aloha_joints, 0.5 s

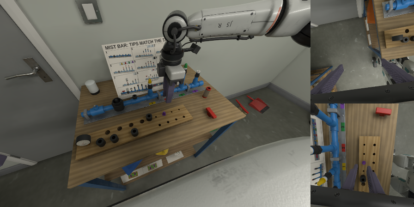R joints 116 40 -110 106 -72 83 -25, 438 -178 135, 0 0 -100, -100 8 0, 30. L joints 119 85 -95 122 106 -109 39, 320 385 190, 0 0 -100, 0 -100 0, 128. Torso joints 359. Base. Head -18 49. Camera 144 -25 465, 63 -21 -75, -31 -95 0
[2.083, 1.490, -1.653, 2.131, 1.844, -1.907, 0.687, 1.00, 2.025, 0.706, -1.918, 1.848, -1.256, 1.444, -0.430, 0.24, 0.359, 0.000, 0.000, 0.000, -0.318, 0.851]

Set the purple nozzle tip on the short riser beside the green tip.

[2.082, 1.491, -1.653, 2.132, 1.844, -1.907, 0.687, 1.00, 1.894, 0.691, -1.975, 1.906, -1.392, 1.308, -0.352, 0.24, 0.359, 0.000, 0.000, 0.000, -0.318, 0.851]
